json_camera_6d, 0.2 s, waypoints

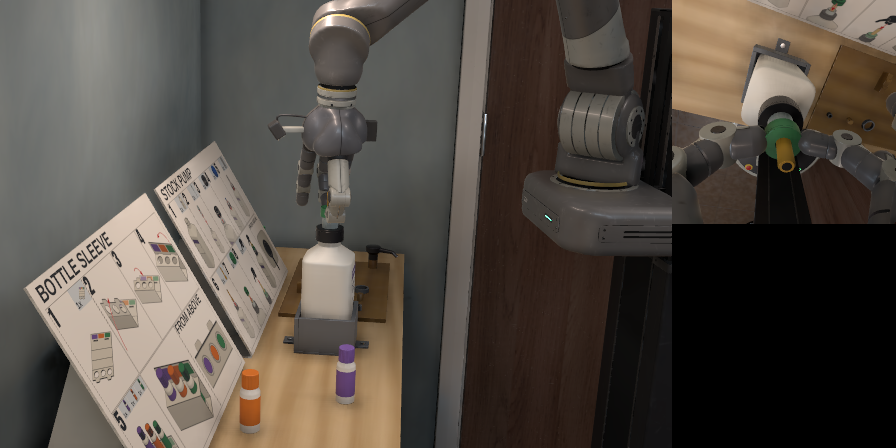R -10 -16 1394, -6 94 34, -17 -35 92, 23, tips 0 -25 157, 30 95 176, 0 21 159, -30 98 176. Camera 575, 3 -96 -27
{"arm": {"position": [-0.010, -0.016, 1.394], "rotation": [-0.983, 0.005, -0.183, -0.174, -0.348, 0.921], "gripper": 0.023, "thumb": [0.000, -0.025, 0.157], "index": [0.030, 0.095, 0.176], "middle": [0.000, 0.021, 0.159], "ring": [-0.030, 0.098, 0.176]}}

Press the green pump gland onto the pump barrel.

{"arm": {"position": [-0.010, -0.013, 1.395], "rotation": [-0.983, 0.004, -0.183, -0.173, -0.348, 0.921], "gripper": 0.008, "thumb": [0.000, -0.008, 0.148], "index": [0.030, 0.095, 0.176], "middle": [0.000, -0.006, 0.144], "ring": [-0.030, 0.098, 0.176]}}
